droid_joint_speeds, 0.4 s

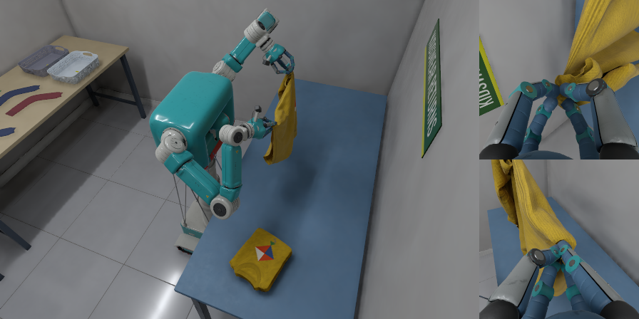R joints 58 27 -4 131 69 -89 152, 400 -68 536, 45 83 -32, 54 -54 -64, 0, tips 0 -2 123, 6 0 128, 0 10 129, -5 0 128. L joints 129 68 -68 115 -84 95 -59, 398 172 634, 73 0 -68, -49 -70 -52, 5, tips 0 10 119, 6 0 119, 0 -9 119, -7 0 119. Torso joints 538. Base. Camera 658 -967 1383, -27 60 -75, 93 37 -4

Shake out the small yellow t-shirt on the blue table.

[0.05, -0.02, 0.02, -0.03, 0.03, -0.11, 0.36, 1.00, 0.000, 0.000, 0.000, 0.000, 0.000, 0.000, 0.000, 0.000, 0.000, 0.000, 0.000, 0.000, 0.00, -0.02, -0.01, -0.01, 0.03, 0.03, 0.02, 1.00, 0.000, 0.000, 0.000, 0.000, 0.000, 0.000, 0.000, 0.000, 0.000, 0.000, 0.000, 0.000, 0.000, 0.000, 0.000, 0.000]
